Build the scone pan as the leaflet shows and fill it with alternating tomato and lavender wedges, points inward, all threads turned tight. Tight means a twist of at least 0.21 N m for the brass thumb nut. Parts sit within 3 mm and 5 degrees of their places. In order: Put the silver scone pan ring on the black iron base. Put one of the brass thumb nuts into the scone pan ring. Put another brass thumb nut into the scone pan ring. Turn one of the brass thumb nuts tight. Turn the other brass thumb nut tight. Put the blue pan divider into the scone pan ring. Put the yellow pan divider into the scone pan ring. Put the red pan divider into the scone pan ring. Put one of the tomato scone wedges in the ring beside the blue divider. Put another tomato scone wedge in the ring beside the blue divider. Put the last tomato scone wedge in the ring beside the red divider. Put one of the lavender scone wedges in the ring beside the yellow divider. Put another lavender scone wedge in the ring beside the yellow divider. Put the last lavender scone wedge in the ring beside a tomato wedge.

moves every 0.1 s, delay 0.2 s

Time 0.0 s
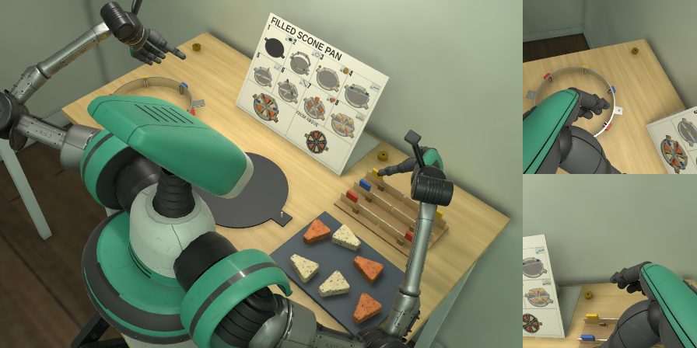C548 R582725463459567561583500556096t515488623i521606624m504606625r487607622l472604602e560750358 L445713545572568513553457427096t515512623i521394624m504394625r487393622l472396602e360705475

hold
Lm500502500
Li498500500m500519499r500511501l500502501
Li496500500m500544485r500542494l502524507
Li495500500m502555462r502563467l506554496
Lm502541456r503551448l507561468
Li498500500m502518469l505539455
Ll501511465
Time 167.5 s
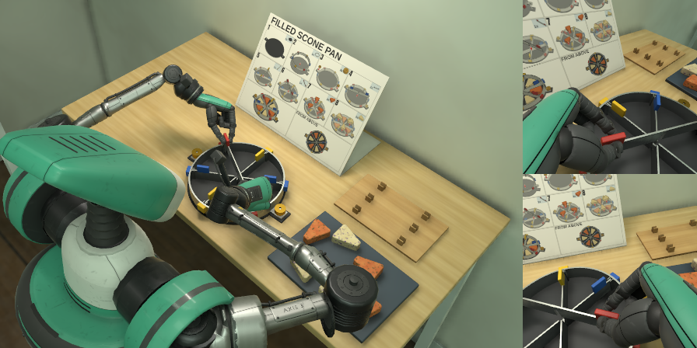C548 R495760473478574563595501532000t515536624i516554626m507545563r490543556l478542551e542724375 L480762517521574437406499467000t516463624i518445626m506455563r490457556l478458551e377743497

R499505500 L500505499499500501500
R500505500 L500505499
R500505500 L500505499
R500504500 L500505499
R500504500 L500505500
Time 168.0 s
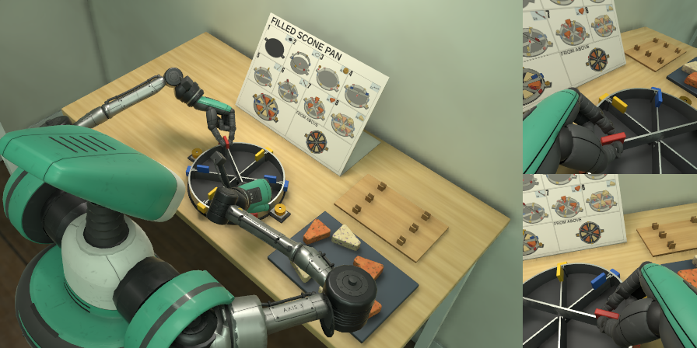C548 R495763473478575562595502532000t515536624i516554626m507545563r490543556l478542551e542725375 L480764517521574436406498467000t516463624i518445626m506455563r490457556l478458551e377744497

R500505500 L500505500
R500506500 L500505500
R499505500 L500505499
R499505500 L500505499
R500505500 L500504499
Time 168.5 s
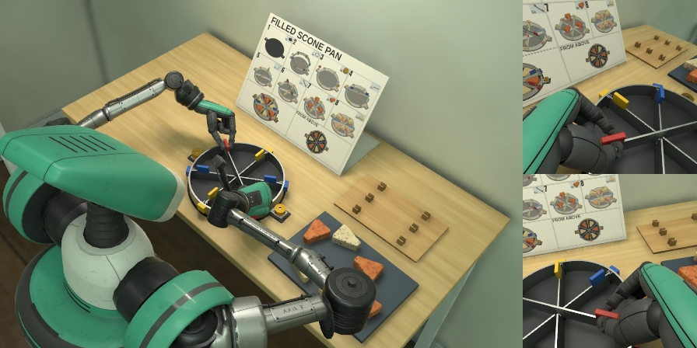C548 R495766473478575562595502532000t515536624i516554626m507545563r490543556l478542551e542727375 L480767517521574436406498467000t516463624i518445626m506455563r490457556l478458551e377745496

R500505500e500499500 L500505500
R500505500 L500505500
R499504500 L500505499
R499505500 L500504499
R500504500 L500504499
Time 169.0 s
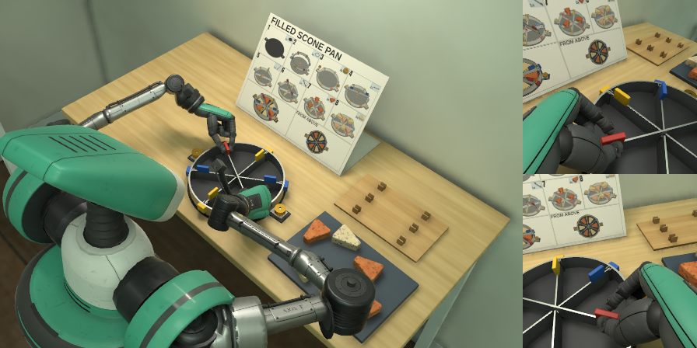C548 R495768473478575562595501532000t515536624i516554626m507545563r490543556l478542551e542728375 L480770517521574436406498467000t516463624i518445626m506455563r490457556l478458551e377746496

R500504500 L500504499
R500503500 L500503499
hold
hold
R500501500501500501500t501507498i501493498 L500501500501500500500t501493498i500508497
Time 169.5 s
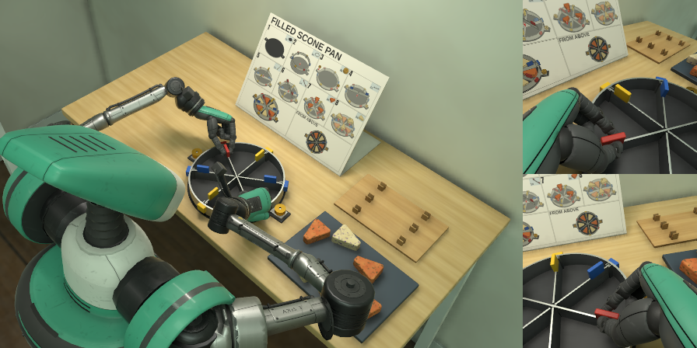C548 R495770473478575562595501532000t515536624i516554626m507545563r490543556l478542551e542729375 L480772517521574436406498467000t516463624i518445626m506455563r490457556l478458551e377747495

Rt499500500i500499500 L500501499502500500500t499500500i500501500
Rt500499500i500501500 L500500499500500500500t500501500i500499500
R500499501499500499500t500498500i500501500 L500499500t500502500i501498500
R500494501t500498500i500502500 L500494501499500500500t500502500i500498500
R500487500499500500500t500498500i500503500 L500487500t500503500i500498500
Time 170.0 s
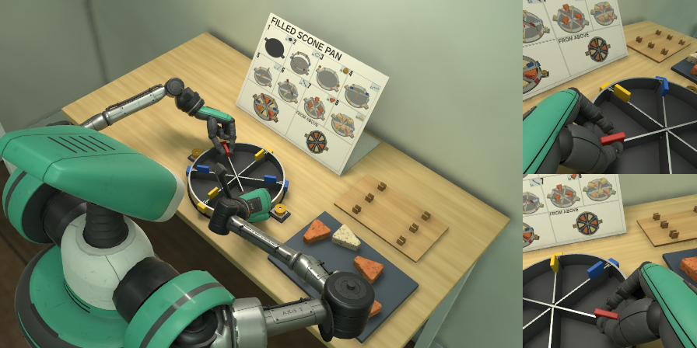C548 R495770473477574563595502532000t515535625i516555626m507545563r490543556l478542551e542729374 L480772517521574436406498467000t516464624i517444626m506455563r490457556l478458551e377747495

R499481499t500494500i499508499m500500502r500498504l500499503 L499480500t500506500i499493500m500501504r500502503l500501501
R499478500t500496500m500499507e502487501 L499478500t499504500i498494499r500503504l501502505
R500485500t500498500m500500505r500498507l501498506 L500485500m500501508r500502507l500501504
Rm500500503r500500504l500499503 Ll500501503
Rm500500502r500500504l500500503 Lm500499504r500500504l500500502
